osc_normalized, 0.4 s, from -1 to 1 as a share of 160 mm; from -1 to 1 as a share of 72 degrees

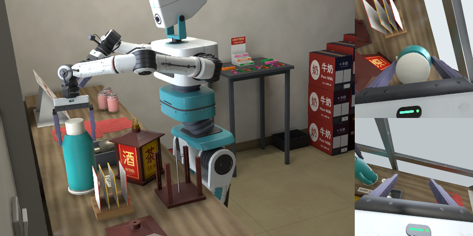R 481 -204 345, 73 0 -68, 0 -100 0, 107. L 601 158 203, 6 21 -98, 97 -26 0, 115. Base. Camera 946 1778 783, -41 -86 -31, -89 45 -7

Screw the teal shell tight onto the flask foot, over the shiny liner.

[0.000, 0.000, 0.000, 0.000, 0.000, 0.000, -0.68, 0.006, -0.009, 0.000, 0.003, -0.002, -0.628, -0.64, 0.000, 0.000, 0.000]
